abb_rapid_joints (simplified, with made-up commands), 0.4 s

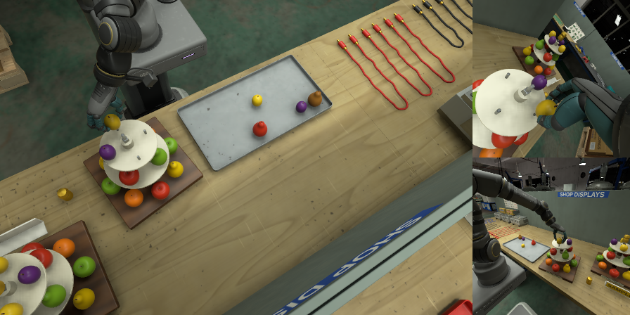R joints -39 -9 -53 123 -50 52 85, 391 -187 241, 0 0 -100, 31 -95 0, 29, tips 13 18 104, 18 60 105, 4 60 105. Torso joints 579. Base. Camera 833 -153 909, -30 24 -92, 51 86 6
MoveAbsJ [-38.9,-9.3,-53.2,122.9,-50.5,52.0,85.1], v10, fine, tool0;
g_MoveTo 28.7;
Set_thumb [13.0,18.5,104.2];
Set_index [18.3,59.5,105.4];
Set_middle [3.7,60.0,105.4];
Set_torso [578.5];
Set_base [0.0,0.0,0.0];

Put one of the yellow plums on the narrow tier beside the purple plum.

MoveAbsJ [-38.8,-6.4,-54.0,124.3,-49.6,48.8,86.0], v40, fine, tool0;
g_MoveTo 13.6;
Set_thumb [13.9,30.6,101.5];
Set_index [17.7,51.2,103.4];
Set_middle [3.2,54.4,103.3];
